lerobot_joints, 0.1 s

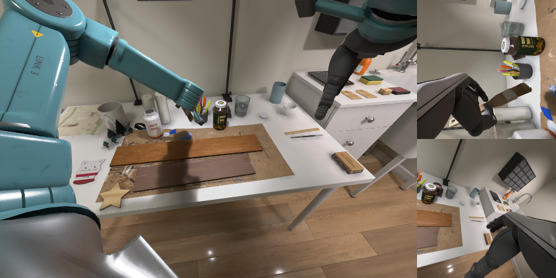R joints 130 6 -85 84 -99 93 -103, 527 35 395, 0 0 -100, 100 0 0, 96, tips 15 -12 123, 21 106 124, 4 106 125. L joints -37 131 23 111 37 -77 76, 559 487 223, 2 74 -67, -95 -20 -24, 4, tips 18 -33 107, 18 -59 108, 7 -44 63. Torso joints 227. Camera 169 50 546, 59 44 -68, 60 -80 0
{"right_j1.pos": 129.6, "right_j2.pos": 6.4, "right_j3.pos": -85.2, "right_j4.pos": 84.3, "right_j5.pos": -99.1, "right_j6.pos": 92.9, "right_j7.pos": -102.7, "right_grip.pos": 100, "right_thumb_x.pos": 15.0, "right_thumb_y.pos": -12.0, "right_thumb_z.pos": 123.1, "right_index_x.pos": 21.2, "right_index_y.pos": 105.6, "right_index_z.pos": 124.3, "right_middle_x.pos": 4.0, "right_middle_y.pos": 106.3, "right_middle_z.pos": 125.3, "left_j1.pos": -36.5, "left_j2.pos": 131.5, "left_j3.pos": 23.2, "left_j4.pos": 111.3, "left_j5.pos": 36.9, "left_j6.pos": -76.9, "left_j7.pos": 76.1, "left_grip.pos": 4, "left_thumb_x.pos": 17.8, "left_thumb_y.pos": -32.6, "left_thumb_z.pos": 106.6, "left_index_x.pos": 18.1, "left_index_y.pos": -59.2, "left_index_z.pos": 108.2, "left_middle_x.pos": 6.6, "left_middle_y.pos": -44.5, "left_middle_z.pos": 63.0, "t1.pos": 226.8}

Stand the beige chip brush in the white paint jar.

{"right_j1.pos": 129.6, "right_j2.pos": 6.4, "right_j3.pos": -85.2, "right_j4.pos": 84.3, "right_j5.pos": -99.1, "right_j6.pos": 92.9, "right_j7.pos": -102.7, "right_grip.pos": 100, "right_thumb_x.pos": 15.0, "right_thumb_y.pos": -12.0, "right_thumb_z.pos": 123.1, "right_index_x.pos": 21.2, "right_index_y.pos": 105.6, "right_index_z.pos": 124.3, "right_middle_x.pos": 4.0, "right_middle_y.pos": 106.3, "right_middle_z.pos": 125.3, "left_j1.pos": -31.5, "left_j2.pos": 129.5, "left_j3.pos": 17.2, "left_j4.pos": 114.0, "left_j5.pos": 30.4, "left_j6.pos": -76.1, "left_j7.pos": 69.7, "left_grip.pos": 0, "left_thumb_x.pos": 17.8, "left_thumb_y.pos": -37.1, "left_thumb_z.pos": 103.9, "left_index_x.pos": 19.2, "left_index_y.pos": -53.2, "left_index_z.pos": 105.5, "left_middle_x.pos": 6.6, "left_middle_y.pos": -44.0, "left_middle_z.pos": 63.2, "t1.pos": 226.9}
